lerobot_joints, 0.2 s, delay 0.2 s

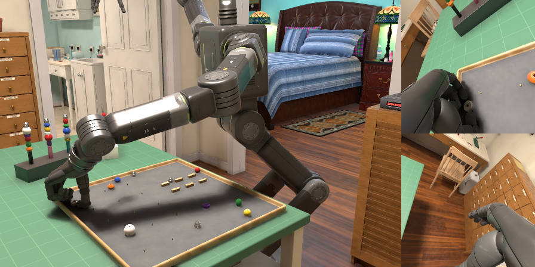R joints 3 129 31 91 120 -77 20, 417 -369 479, 0 0 -100, 100 0 0, 96, tips 15 -12 123, 21 106 124, 4 106 125, -13 107 122, -28 104 102. L joints 70 58 -75 52 116 -56 -63, 565 465 2, 0 1 -100, -74 68 0, 13, tips 17 -27 107, 17 -66 107, 6 -43 74, -10 -40 66, -21 -39 59. Torso joints 257. Base. Camera 479 1350 423, -24 -93 -28, -97 26 -1
{"right_j1.pos": 3.3, "right_j2.pos": 128.6, "right_j3.pos": 31.1, "right_j4.pos": 91.3, "right_j5.pos": 120.0, "right_j6.pos": -77.3, "right_j7.pos": 20.5, "right_grip.pos": 100, "right_thumb_x.pos": 14.9, "right_thumb_y.pos": -12.0, "right_thumb_z.pos": 123.1, "right_index_x.pos": 21.1, "right_index_y.pos": 105.6, "right_index_z.pos": 124.2, "right_middle_x.pos": 3.9, "right_middle_y.pos": 106.3, "right_middle_z.pos": 125.3, "right_ring_x.pos": -12.5, "right_ring_y.pos": 106.7, "right_ring_z.pos": 121.6, "right_little_x.pos": -28.2, "right_little_y.pos": 104.4, "right_little_z.pos": 102.2, "left_j1.pos": 70.0, "left_j2.pos": 58.1, "left_j3.pos": -74.8, "left_j4.pos": 52.3, "left_j5.pos": 116.2, "left_j6.pos": -56.5, "left_j7.pos": -62.6, "left_grip.pos": 13, "left_thumb_x.pos": 17.1, "left_thumb_y.pos": -26.8, "left_thumb_z.pos": 106.5, "left_index_x.pos": 17.4, "left_index_y.pos": -66.4, "left_index_z.pos": 107.2, "left_middle_x.pos": 6.3, "left_middle_y.pos": -43.2, "left_middle_z.pos": 73.8, "left_ring_x.pos": -9.7, "left_ring_y.pos": -40.2, "left_ring_z.pos": 65.9, "left_little_x.pos": -21.4, "left_little_y.pos": -39.3, "left_little_z.pos": 59.5, "t1.pos": 257.1, "forward.pos": 0.0, "left.pos": 0.0, "turn_left.pos": 0.0}

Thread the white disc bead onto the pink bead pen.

{"right_j1.pos": 3.3, "right_j2.pos": 128.6, "right_j3.pos": 31.1, "right_j4.pos": 91.3, "right_j5.pos": 120.0, "right_j6.pos": -77.3, "right_j7.pos": 20.5, "right_grip.pos": 100, "right_thumb_x.pos": 14.9, "right_thumb_y.pos": -12.0, "right_thumb_z.pos": 123.1, "right_index_x.pos": 21.1, "right_index_y.pos": 105.6, "right_index_z.pos": 124.3, "right_middle_x.pos": 3.9, "right_middle_y.pos": 106.3, "right_middle_z.pos": 125.3, "right_ring_x.pos": -12.6, "right_ring_y.pos": 106.7, "right_ring_z.pos": 121.6, "right_little_x.pos": -28.2, "right_little_y.pos": 104.3, "right_little_z.pos": 102.2, "left_j1.pos": 69.9, "left_j2.pos": 58.0, "left_j3.pos": -74.8, "left_j4.pos": 52.2, "left_j5.pos": 116.2, "left_j6.pos": -56.4, "left_j7.pos": -62.7, "left_grip.pos": 5, "left_thumb_x.pos": 17.1, "left_thumb_y.pos": -31.8, "left_thumb_z.pos": 106.5, "left_index_x.pos": 18.1, "left_index_y.pos": -59.1, "left_index_z.pos": 107.7, "left_middle_x.pos": 6.3, "left_middle_y.pos": -43.2, "left_middle_z.pos": 74.0, "left_ring_x.pos": -9.7, "left_ring_y.pos": -40.2, "left_ring_z.pos": 66.0, "left_little_x.pos": -21.1, "left_little_y.pos": -39.5, "left_little_z.pos": 59.4, "t1.pos": 257.0, "forward.pos": -0.2, "left.pos": 0.2, "turn_left.pos": 0.0}
